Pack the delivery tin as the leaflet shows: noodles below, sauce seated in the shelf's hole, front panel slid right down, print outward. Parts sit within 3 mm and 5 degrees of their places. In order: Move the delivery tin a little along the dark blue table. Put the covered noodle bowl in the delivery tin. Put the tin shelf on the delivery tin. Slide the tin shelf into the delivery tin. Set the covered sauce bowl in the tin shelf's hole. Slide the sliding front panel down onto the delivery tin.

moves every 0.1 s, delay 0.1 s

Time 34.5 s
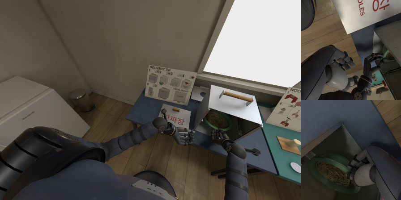C549 R622663328521514597507598484000t513540623i519555625m504554626r488550620l473551609e573634216 L563639310600502496502400507022t515472624i521434625m504435625r487435621l473433609e446631281 E525548

hold
Rt504527487i500479490m500494497r500499500
R500500501
Rt502514495i500489496m500497499
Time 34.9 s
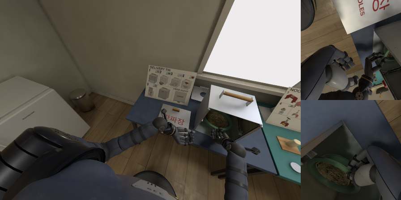C549 R622663328521514597507598484000t514540624i521555626m503554626r488550620l473551609e573634216 L563639310600502496502400507022t515472624i521434625m504435625r487435621l473433609e446631280 E525548

Rt499500500i499499500m501500500r500500499
Rt499499500i499501500m501502500r500502500l500502500
Rt499498500i498502500m500503500r500503500l500503500
Rt499497499i499503499m500504499r500504500l500505500
Rt500492500i499507499m500508500r500505500l499510500
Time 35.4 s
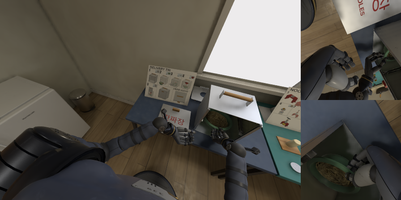C549 R622663328521514597507598484004t514538624i519558626m504557626r488553620l473553609e573634216 L563639310600502496502400507022t515472624i521434625m504435625r487435621l473433609e446631280 E525548

R500500500t501493500i501507499r500507501l500510500
Ri501506500m500504500r500510502l499509500
Ri501501500r500511502l500505500
Ri501499500r500505501
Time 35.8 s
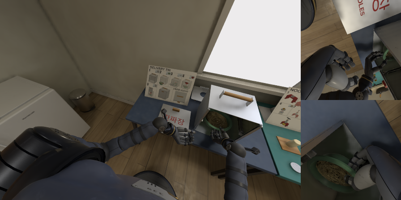C549 R622663328521514597507598484019t514531624i520565625m504564626r488563621l472565609e573634216 L563639310600502496502400507022t515472624i521434625m504435625r487435621l473433609e446631280 E525548

R499499495t501500501i501498500r500500501
R496497485r500497500
R495490477
R494480474e498500474
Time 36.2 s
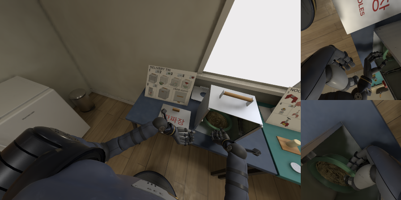C549 R621662324521515597507598484018t515530624i521564625m504564626r488564622l473566609e571634211 L563639310600502496502400507022t515472624i521434625m504435625r487435621l473433609e446631280 E525548

R494475471e499499472
R492475468e496498470
R492476465e494497467
R492477463e493495466
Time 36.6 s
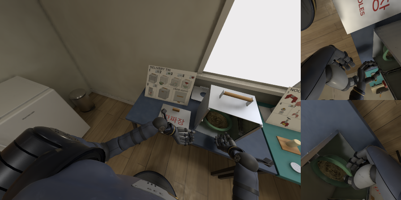C549 R618651311521515597507598484018t515531625i521563625m504564626r488564622l473566609e570633198 L563639310600501496502400507022t515472624i521434625m504435625r487435621l473433609e446631280 E525548

R492480466e494494469
R494485474e495494475
R496491485
R499496494
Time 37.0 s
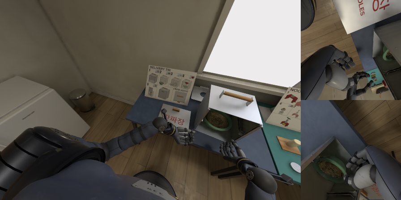C549 R616643298521514597507598484018t515531625i521563625m504564626r488564622l473566609e568631187 L563639310600501496502400507022t515472624i521434625m504435625r487435621l473433609e446631281 E525548

hold
hold
hold
Rt500498500i500502501
Rt499490502i500512503m500506501r500495497l500499500
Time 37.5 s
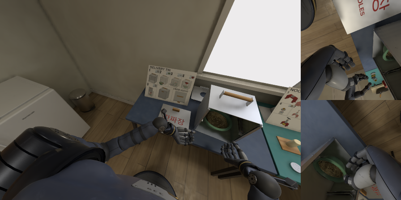C549 R616643297521514597507598484018t515530625i521564626m504564626r488564622l473566609e568631187 L563639310600502496502400507022t515472624i521434625m504435625r487435621l473433609e446631280 E525548

Rt499475502i501525502m500521502r501482484l503488494
Rt500467500i502535499m501531502r502475463l507475479
Rt501469496i502526497m502532499r503484454l506475461
Rt501481496i501516496m502522497r501497466l503488461
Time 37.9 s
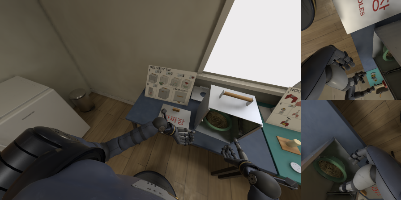C549 R616643297521514597507598484086t515497625i523600626m505595628r490538583l479540585e568631187 L563639310600502496502400507022t515472624i521434625m504435625r487435621l473433609e446631280 E525548

Rl500499478
Rl499502492
Rr500500498l500501497
hold
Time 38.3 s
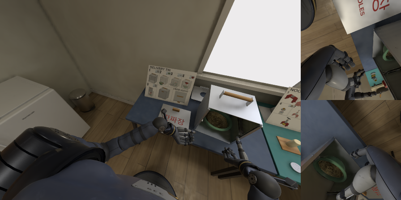C549 R616643297521514597507598484096t515488623i523602625m506606625r490541567l479539561e568631187 L563639310600502496502400507022t515472624i521434625m504435625r487435621l473433609e446631280 E525548

Rl500500498
Rr500500499
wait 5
R500499499500499499500t500503501i501501500m500499500
R503495497499495494500t500507502e498500498
R506491494498491488500t500513503i500497501m500495501r500500499l501500498e500498495
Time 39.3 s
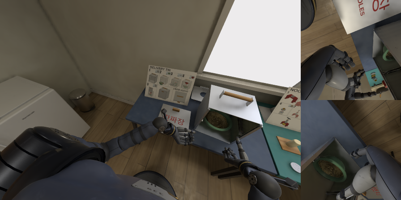C549 R616642296518514597512598484096t515491624i524603625m506605625r490540566l478539560e568631186 L563639310600502496502400507022t515472624i521434625m504435625r487435621l473433609e446631280 E525548

R506489493498488486500t500503501i500499500m500499500r500499500l501500500e501498493
R507489493498488486500t500507502i500497501m500496501r500500499l500500499e506496491
R508489493498488485500t500512501i500495501m500494500r500500497l500500497
R507488493498488485500t500517501i500494501m500491500l501500497
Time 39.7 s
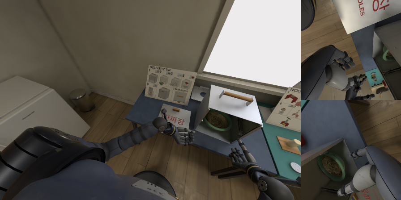C549 R619637293504515599536592485082t515502626i524598627m506600626r490540564l479539558e571628182 L563639310600501496502400507022t515472624i521434625m504435625r487435621l473433609e446631280 E525548

R507488492498488486500t500514500m500493500r500500497l501501497
R507489493497489486500t500484497i500506498m500504499r500500502l500500502
R506489493497489485500t500480498i500507498m500506500r500500502l500500502
R506488493498488485500
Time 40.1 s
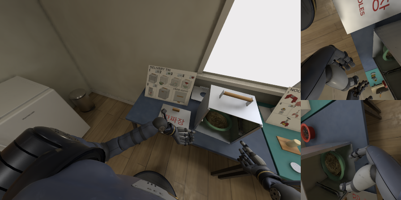C549 R621632290490519598557581490086t515498625i524599626m506599625r490540564l479540558e580623174 L563639310600502496502400507022t515472624i521434625m504435625r487435621l473433609e446631280 E525548

R507488494498488486500r500500502l500500502
R508488494498488486500
R507488493498488486500e524477483
R506488493498488486500e523476483
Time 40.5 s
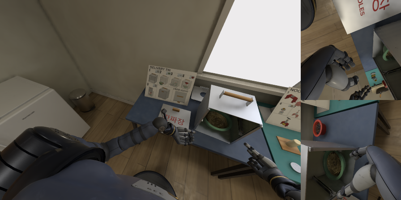C549 R624627287477526594574567500093t515493625i524601625m506601626r490540566l479540560e591614167 L563639310600502496502400507022t515472624i521434625m504435625r487435621l473433609e446631280 E525548

R506488494498488485500e521476485
R506488494498488485500 L500499500
R506488494498488486500
R506488494498489486500
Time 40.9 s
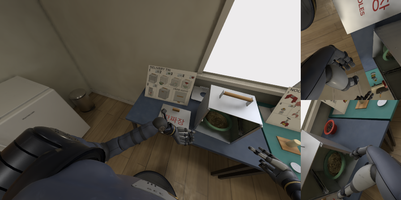C549 R626622284467535588586549514093t515493625i524601625m506601626r490540566l479540560e600603161 L563639310600502496502400507022t515472624i521434625m504435625r487435621l473433609e446631280 E525548

R506488494497489486500
R506488494497488486500
R506488494498488485500
R506488494498488485500
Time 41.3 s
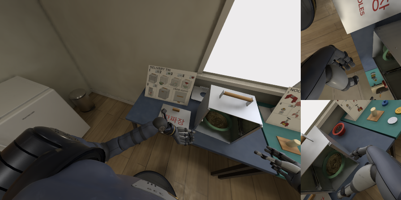C549 R628618281461546580591530528093t515493625i524601625m506601626r490540566l479540560e607591157 L563639310600501496502400507022t515472624i521434625m504435625r487435621l473433609e446631280 E525548

R506487494498488486500
R505487494498488486500
R505488494498488486500e503487496
R505488494498489486500e497499497
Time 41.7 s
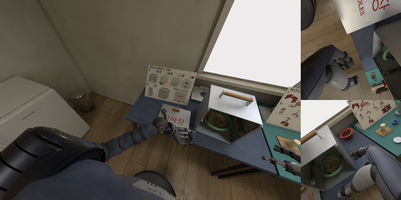C549 R631613278458557570589511544093t515493625i524601625m506601626r490540566l479540560e611581155 L563639310600501496502400507022t515472624i521434625m504435625r487435621l473433609e446631280 E525548

R506487494498489485500e496502498
R505488494498488485500e496504499 L500500500
R505488494498488486500e496509501
R505488494497488486500e496511502
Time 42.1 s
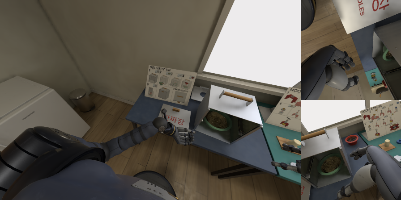C549 R633608275460568561580494559093t515493625i524601625m506601626r490540566l479540560e609583154 L563639310600502496502400507022t515472624i521434625m504435625r487435621l473433609e446631281 E525548

R505488494497488485500e498509503
R505488494498488485500e498509504
R504488494498488485500e500505503
R504488494498488486500
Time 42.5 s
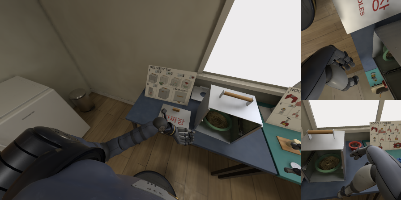C549 R636603272467578552565479573093t515493625i524601625m506601626r490540566l479540560e609586155 L563639310600502496502400507022t515472624i521434625m504435625r487435621l473433609e446631281 E525548

R504488494497488486500
R504488494497488485500
R504488494498488485500
R504488494498488486500
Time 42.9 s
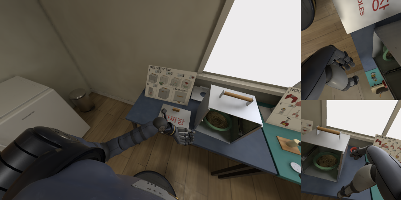C549 R638598269476587544545469584093t515493625i524601625m506601626r490540566l479540560e610584156 L563639310600502496502400507022t515472624i521434625m504435625r487435621l473433609e446631280 E525548

R504488494497488486500
R504488494498488486500
R504489494498488486500
R504489494497488485500
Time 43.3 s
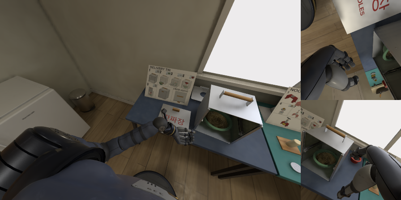C549 R640593266488592538522465591093t515493625i524601625m506601626r490540566l479540560e612583157 L563639310600502496502400507022t515472624i521434625m504435625r487435621l473433609e446631280 E525548

R504488494497488485500
R504489494498489487500
R502493497499493492500
hold
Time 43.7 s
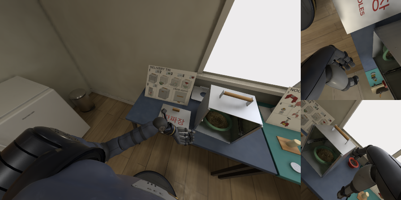C549 R642589264500594535501465594093t515493625i524601625m506601626r490540566l479540560e614582159 L563639310600502496502400507022t515472624i521434625m504435625r487435621l473433609e446631281 E525548

R500500500
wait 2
B501500503
B503500509
B505500516
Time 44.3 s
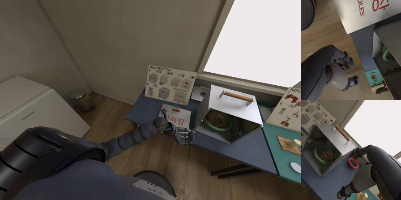C549 R642589264500594535501465594093t515493625i524601625m506601626r490540566l479540560e615582160 L563639310600502496502400507022t515472624i521434625m504435625r487435621l473433609e446631281 E525548

B507500522
B509500527
L499500501 B511500532
R499500501 B512500538
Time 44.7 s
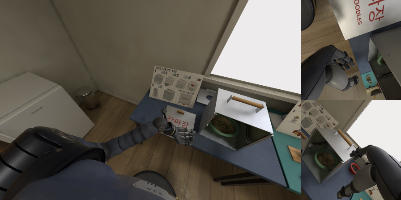C549 R642589264500594535501465594093t515493625i524601625m506601626r490540566l479540560e615582161 L563639310600502496502400507022t515472624i521434625m504435625r487435621l473433609e445631280 E525548

B514501544
B516501550
R500500502 B517501554
B519501558
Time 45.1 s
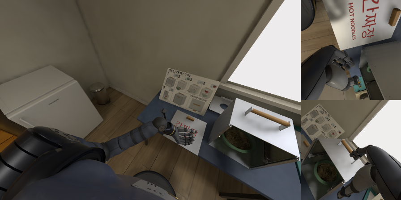C549 R642589264500594535501465594093t515493625i524601625m506601626r490540566l479540560e616582162 L563639310600502496502400507022t515472624i521434625m504435625r487435621l473433609e445631280 E525548

B520501563
B521501567
R499500501 L499500501 B522501571
B523502574
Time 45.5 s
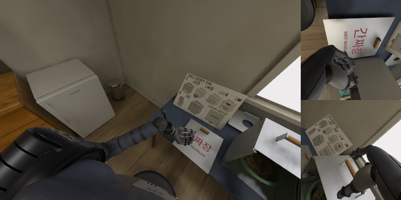C549 R642589264500594535501466594093t515493625i524601625m506601626r490540566l479540560e616582163 L563639310600502496502400507022t515472624i521434625m504435625r487435621l473433609e444631280 E525548

B524502577
B525502578
B525502579
B525502580
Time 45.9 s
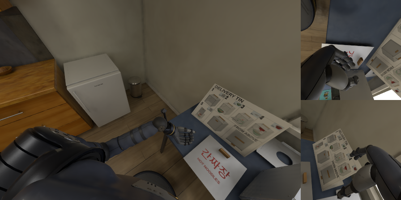C549 R642589264500594534501466594093t515493625i524601625m506601626r490540566l479540560e617582164 L563639310600502496502400507022t515472624i521434625m504435625r487435621l473433609e444631280 E525548

R499499500 B525502581
B526502581
L499500500 B526502581
L499500500500499500500 B525502580
